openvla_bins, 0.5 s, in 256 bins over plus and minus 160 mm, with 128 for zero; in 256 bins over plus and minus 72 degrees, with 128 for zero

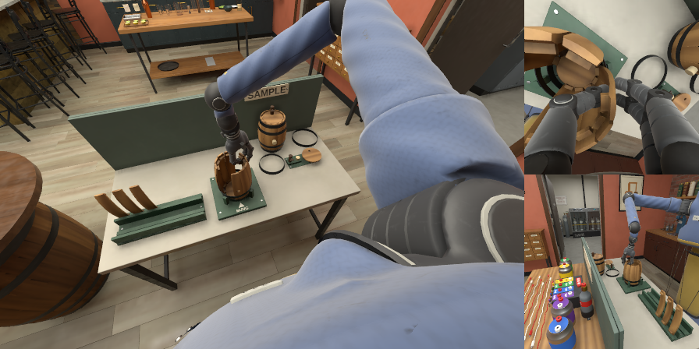R -91 -74 938, 14 48 87, 65 -71 29, 3, tips 0 -13 176, 15 12 177, -15 12 177. Base. Camera 889, 0 -62 -79

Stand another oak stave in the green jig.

128 128 129 128 128 128 13 128 109 136 128 145 135 128 144 134 128 128 128
